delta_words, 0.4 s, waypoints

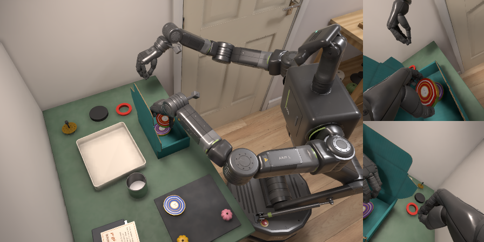R -144 839 919, -17 97 -20, -88 -24 -41, 0, tips 14 39 124, 21 48 125, 4 50 125, -12 51 122, -28 53 109. L -51 908 734, 1 100 0, 57 -1 -82, 76, tips 15 -4 125, 22 -96 126, 4 -95 125, -13 -91 122, -28 -93 108. Base. Camera 1817, 2 78 62, 100 -2 0

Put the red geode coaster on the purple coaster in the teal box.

R up 1 tipaway 0t500504499i501502500m500499500r500500500l500501500 L left 17 away 20 cw 3 tipleft 1 close 15t500480499i500510501m500509500r500500500l500499500 B500500500
